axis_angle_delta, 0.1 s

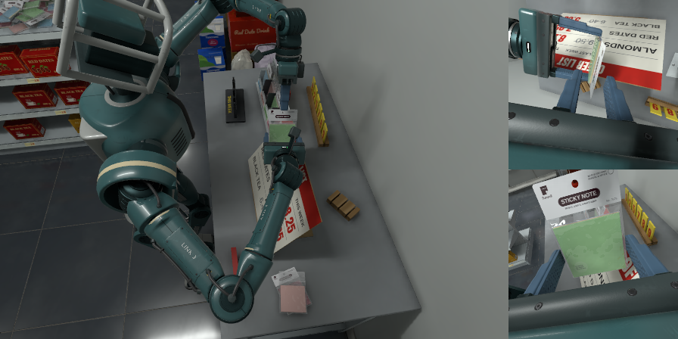R 426 -36 312, 15 91 -38, 99 -16 0, 82. L 433 9 407, -7 -36 -93, 15 92 -37, 31. Base. Camera 259 -604 993, 8 56 -82, 99 -14 0

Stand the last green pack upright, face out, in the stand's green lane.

right position: 0.0 0.0 0.0; rotation: -0.88 -0.19 -0.43 0.1; gripper: 6.8
left position: -0.1 -0.7 -1.9; rotation: -0.94 0.22 0.27 0.3
